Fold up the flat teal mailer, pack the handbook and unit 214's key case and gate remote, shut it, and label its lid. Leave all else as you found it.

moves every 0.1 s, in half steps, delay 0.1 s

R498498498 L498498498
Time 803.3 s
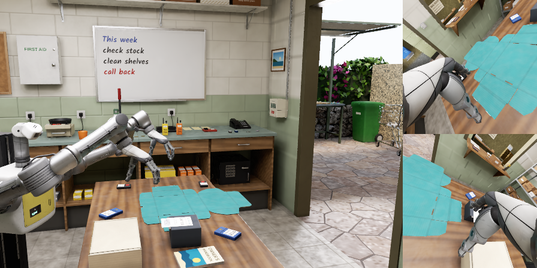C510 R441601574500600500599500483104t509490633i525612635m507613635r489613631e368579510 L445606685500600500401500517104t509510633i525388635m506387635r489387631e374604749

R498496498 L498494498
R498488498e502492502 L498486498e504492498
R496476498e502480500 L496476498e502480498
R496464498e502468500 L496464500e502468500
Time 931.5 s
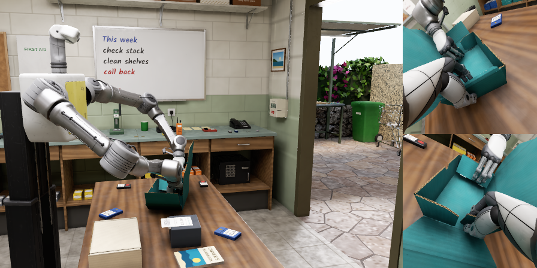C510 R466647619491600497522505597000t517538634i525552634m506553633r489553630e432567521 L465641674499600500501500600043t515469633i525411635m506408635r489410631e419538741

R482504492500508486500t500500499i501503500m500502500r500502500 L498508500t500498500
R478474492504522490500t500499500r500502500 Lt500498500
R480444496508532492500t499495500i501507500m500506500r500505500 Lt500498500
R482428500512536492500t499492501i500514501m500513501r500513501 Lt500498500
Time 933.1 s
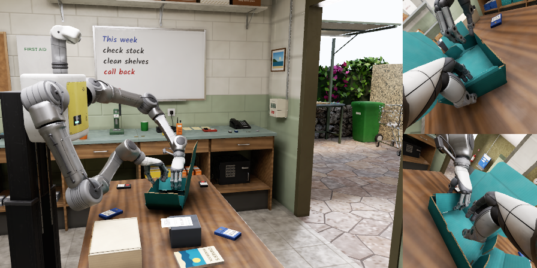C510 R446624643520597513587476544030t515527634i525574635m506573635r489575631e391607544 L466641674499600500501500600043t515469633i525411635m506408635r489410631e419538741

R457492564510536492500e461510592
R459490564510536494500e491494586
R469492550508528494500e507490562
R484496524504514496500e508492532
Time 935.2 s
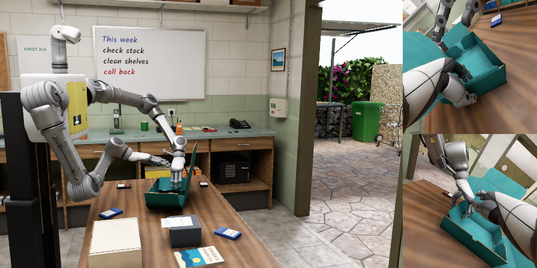C510 R435621660531594514594467511040t530601605i529653607m505661615r482651611e383608567 L466641674499600500501500600043t515469633i525411635m506408635r489410631e419538741

Rt497480498i489440532m499427519r502450520
Rt495461489i492414524m501396484r506406498 Lr499501500
Rt494454484i497426508m503415454r507407457
Rm503460452r505446442
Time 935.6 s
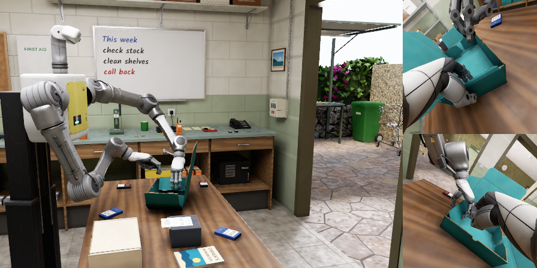C510 R435621660531594514594467511000t525571605i517587639m505567621r486575624e383608567 L466641674499600500501500600043t515469633i525411635m506408635r489411631e419538741

Ri501478496
Rt500496495m500498492
Rt500497497i500496499m500500495r500500497
R498498498i500497499m500500496e520494496
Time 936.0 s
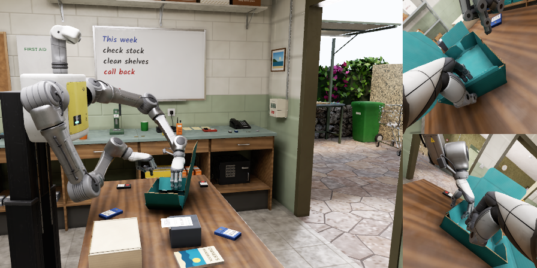C510 R435621660531594514594467511000t522549590i518554635m507547584r489543572e383608567 L466641674499600500501500600043t515469633i525411635m506408635r488411631e419538741

Rt500499498e552482489
Re576472487
Rt500500499e584466489 Lr500501500
Re582462493 Lm499500500
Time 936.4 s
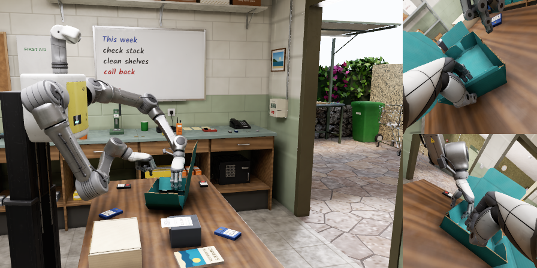C510 R435621660532594514594467511000t522548587i519552635m507547580r489543571e392605565 L466641674499600500501500600043t515469633i525411635m506408635r488411631e419538741

R502498504e580454501
R520500532e584442529
R541504562e583430557
R549508573e569428569
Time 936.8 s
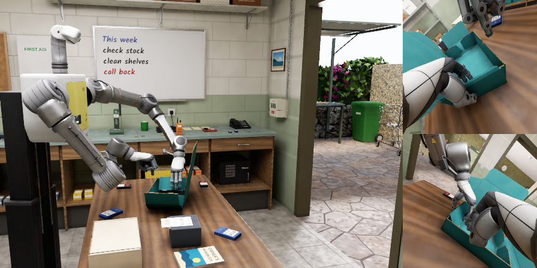C510 R438622664532594514594466511000t523548587i519552635m507547580r489543571e409596566 L466641674499600500501500600043t515469633i525411635m505408635r488411631e419538741

R545512566e551436563
R528520542e534454544
R512526518e514480524
R502520504e500496508
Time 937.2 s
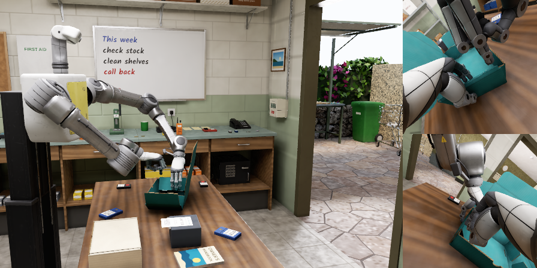C510 R446626676532594513594467511000t523548587i519552635m507547580r489543571e420583579 L466641674499600499501501600043t516468633i525411635m505407635r488411631e419538741

Re498500504 Lm501500500
hold
R498498498500500500500
R498500498
R498504498
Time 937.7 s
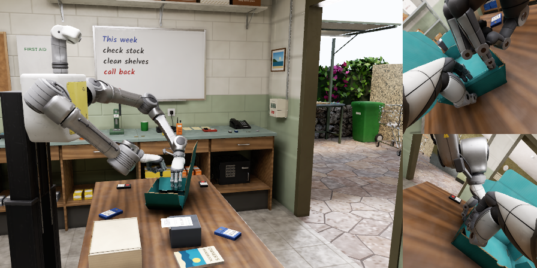C510 R446628677531594514594467511000t523548587i519552635m507547580r489543571e420582580 L466641674499600500501500600043t516468633i525411635m506407635r488411631e419538741

R498510500
R498512500
R498516498 Lm500501500
R500522498
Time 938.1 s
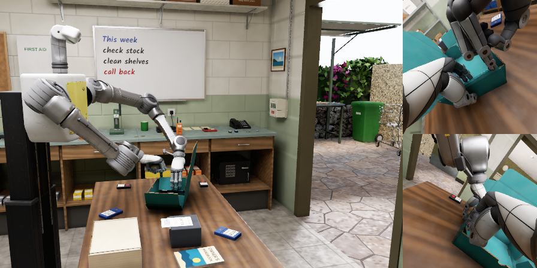C510 R446629677532594514594467510000t523548587i518553635m507547580r489543571e420583580 L466641674499600500501500600043t515469633i525411635m506407635r488411631e419538741

R500526496
R502528496i500498499
R504530494 Lt500497499i500503500m500501500
R504530494
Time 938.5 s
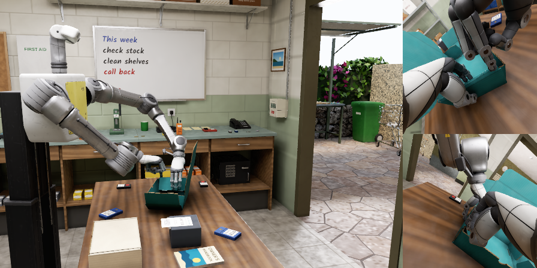C510 R446629677533593515593465510000t523548587i518554635m507547580r489543571e419583580 L466641674500600500501500600043t515469633i525411635m506408635r488411631e419538741

R504532494
R504532492
Ri501496499
R504532490i501495499
hold
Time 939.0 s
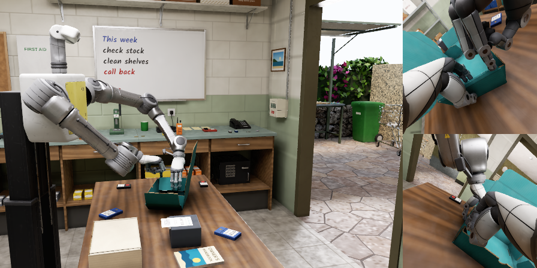C510 R445629676533593515593465511000t523548587i518555635m507547580r489543571e419583579 L466642674500600500501500600043t516468633i525411635m506408635r488411631e419538741

Ri501493498 Lm500501500
hold
Ri501492497
hold
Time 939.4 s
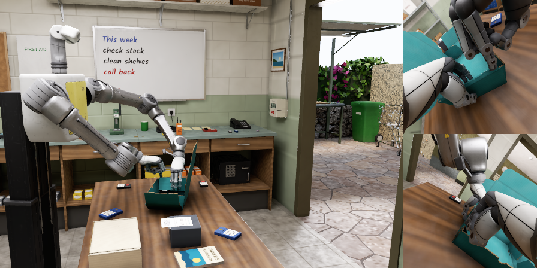C510 R446629676533593515593465510000t523548587i519553635m507547580r489543571e419583579 L466642674500600500501500600042t516468633i525411635m506408635r488411631e419538741

R502526492 Lt500498500
R502504494
R502478488496502506500
R502450464496508510500i500495498e530478482 Lr501501500
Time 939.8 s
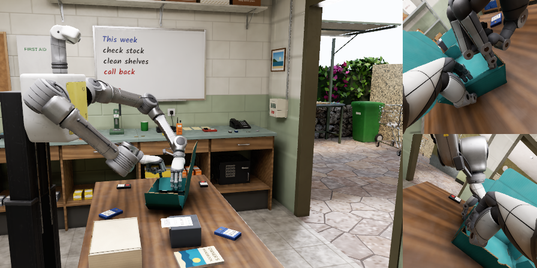C510 R446629676532594514594467510000t522547587i519549633m507547580r489543571e420583579 L466642674499600500501500600042t516468633i525411635m506408635r488411631e419538741

R501434436498514514500i500499500e556452467
R511452408496518516500i500501500e557454447
R521480394494518516500i500502501e537478428 L496500498
R525494388494518516500i499504501e519498418
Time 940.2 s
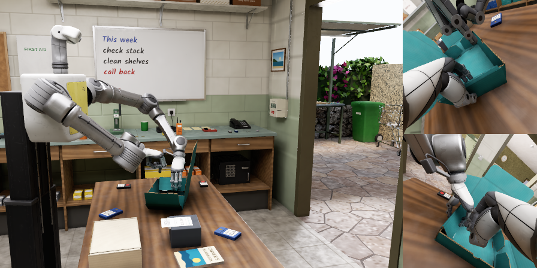C510 R448619661524597510597476502000t522548587i519547633m507547580r489543571e428577571 L466642674499600500501500600042t516468633i525411635m506408635r489411631e419538741

R523498388496518516500e509502414 L496498498t500497499
R523498390496520516500i499502501e503502414
R525498390494520516500e499500416 L496498498m500501500
R525500388494518516500e497498416 Lr499501500
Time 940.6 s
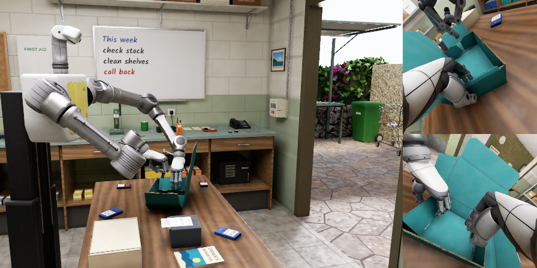C510 R453618639513599505599487490000t523548587i519552634m507547580r489543571e431577553 L466641674499600500501500600043t515469633i525411635m506409635r489411631e419537742

R525502390494516516500e495496414 L498498498t501495499i500503500
R521518402496516514500e489498426 Lt501494499i500504500m500502500
R517532422496514510500 Lt501493499i499505500r500501500
R510526456498508506500 Lt501492498r500502500
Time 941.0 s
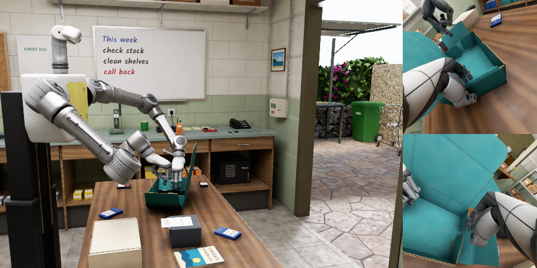C510 R458621617503600501598497478000t523548587i519552634m507547580r489543571e430577535 L466641674499600500501500600042t515468633i525412635m506409635r488411631e418537742

R502510484 Lt501490498i499506500m500502500
Lt501489498i500507500m500503500
Lt501489497r500502500
Lt501488496i500509499m500504499
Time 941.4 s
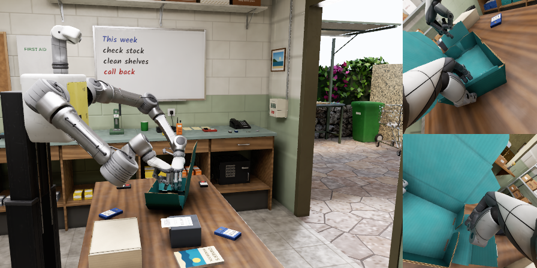C510 R459623614501600500597499476000t523548587i519552634m507547580r489543571e428578531 L466641674499600500501500600039t516467634i525412636m506410635r488412631e418537742

Lt501487496i499510499r500503500
L496498496t501486496m500504500
R496498496 Lt501485496i499511499m500504500
Lt502484495r500503500
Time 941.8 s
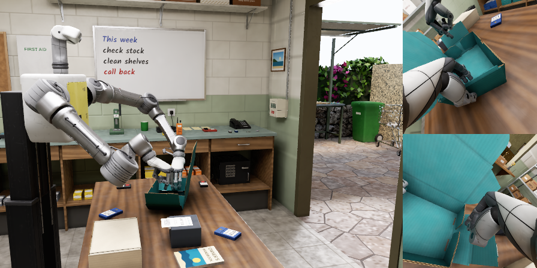C510 R459623614501600500597499476000t523548587i519552634m507547580r489543571e428577531 L465641674499600500501500600038t516466633i525413635m506411635r488413631e418537742

Lt502482494i499512498m500505499
Lt502481494i499513498r500503500
Lt502480493m500505499
Lt502479493i499513498m500505499r500504500
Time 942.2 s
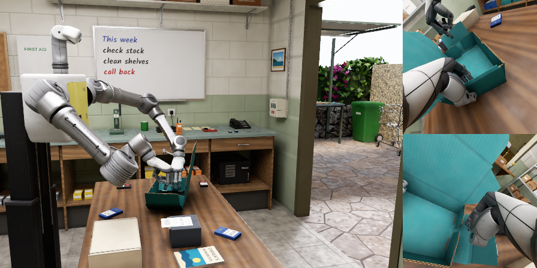C510 R459623614501600500597499476000t523548587i519552634m507547580r489543571e428578531 L465641674499600500501500600036t516465633i525414635m506412635r488414631e418537742

Rt500500502i500503501 Lt502479492i499514498m500506499
Rt498498519i499518504m499501512r500499505 Lt502478492i499515498
Rt493481541i500538505m498510534r499501526 Lt502477491m500506499r500505499
Rt489457544i504548501m499540550r498529553 Lt502476491i499516497m500507499
Rt489447526i505541497m500556541r499559553 Lt502475490i499517497
